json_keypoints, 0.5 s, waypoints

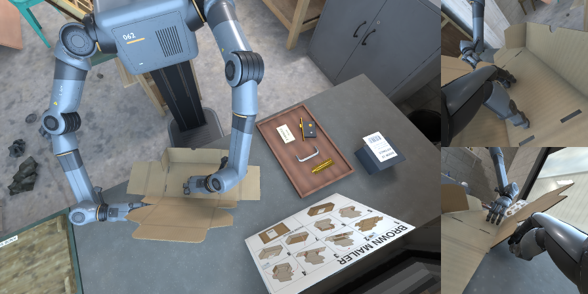R 564 -257 830, 3 63 -78, 38 71 59, 0, tips 15 41 122, 24 52 125, 6 52 125, -13 52 121. L 552 -13 817, 1 -2 -100, 37 93 -2, 86, tips 16 5 124, 28 -99 125, 6 -96 124, -17 -100 121. Base. Camera 770 67 1690, -38 5 -92, 30 95 -7
{"right": {"points": [560.1, -332.6, 923.5, 560.2, -264.3, 824.2, 567.7, -250.1, 836.1], "thumb": [15.1, 41.1, 121.8], "index": [23.9, 51.9, 125.1], "middle": [5.6, 52.2, 125.1], "ring": [-13.0, 51.6, 121.1]}, "left": {"points": [551.0, -10.8, 937.3, 571.6, 35.8, 816.4, 532.4, -62.7, 818.2], "thumb": [16.4, 4.9, 124.2], "index": [28.4, -99.0, 124.8], "middle": [5.6, -96.2, 123.8], "ring": [-17.4, -100.2, 121.0]}, "base": [0.0, 0.0, 0.000]}

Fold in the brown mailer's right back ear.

{"right": {"points": [485.9, -308.9, 919.1, 489.2, -239.6, 820.7, 496.7, -225.5, 832.8], "thumb": [16.1, 43.2, 121.8], "index": [23.9, 51.2, 125.1], "middle": [5.6, 51.4, 124.5], "ring": [-13.0, 51.7, 121.3]}, "left": {"points": [548.9, -9.3, 924.8, 569.1, 39.1, 804.0, 528.5, -61.0, 805.5], "thumb": [16.8, 5.4, 124.1], "index": [27.9, -98.2, 125.5], "middle": [5.6, -99.2, 124.9], "ring": [-17.7, -100.2, 121.0]}}
